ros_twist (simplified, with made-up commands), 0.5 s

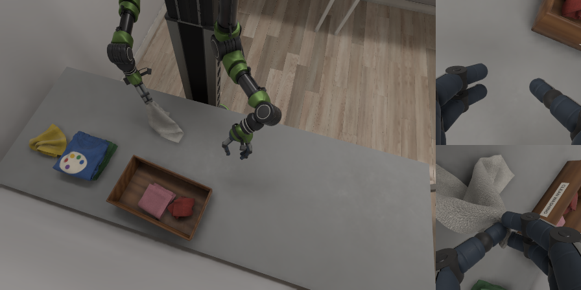R 284 -111 986, 41 50 -76, 48 59 65, 0, tips 0 -10 145, 12 2 145, -12 3 145. L 428 365 1018, 42 0 -91, 17 -98 7, 42, tips 0 30 146, 12 -29 146, -12 -29 147. Base. Camera 696 366 1835, -33 -10 -94, -30 95 1

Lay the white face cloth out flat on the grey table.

right_twist: {linear: {x: 0.014, y: 0.008, z: 0.000}, angular: {x: 0.00, y: 0.00, z: 0.07}}
right_gripper: {position: 0.000}
right_thumb: {thumb_x: 0.000, thumb_y: 0.000, thumb_z: 0.000}
right_index: {index_x: 0.000, index_y: 0.000, index_z: 0.000}
right_middle: {middle_x: 0.000, middle_y: 0.000, middle_z: 0.000}
left_twist: {linear: {x: 0.000, y: 0.000, z: 0.000}, angular: {x: 0.00, y: 0.00, z: 0.00}}
left_gripper: {position: 0.042}
left_thumb: {thumb_x: 0.000, thumb_y: 0.000, thumb_z: 0.000}
left_index: {index_x: 0.000, index_y: 0.000, index_z: 0.000}
left_middle: {middle_x: 0.000, middle_y: 0.000, middle_z: 0.000}
cmd_vel: {linear: {x: -0.006, y: 0.011}, angular: {z: -0.067}}
